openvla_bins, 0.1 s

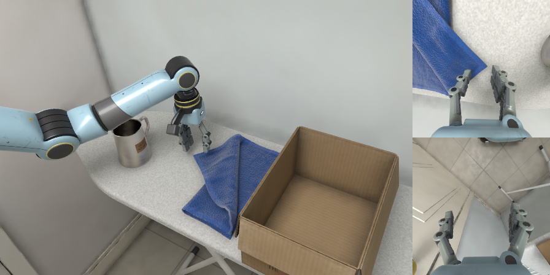R 104 459 442, 9 75 65, -21 -62 75, 104. L -25 25 973, 14 76 63, -90 -18 41, 44. Camera 1568, -9 -75 -65

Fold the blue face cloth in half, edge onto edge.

128 128 128 128 128 128 255 129 132 131 128 127 128 108
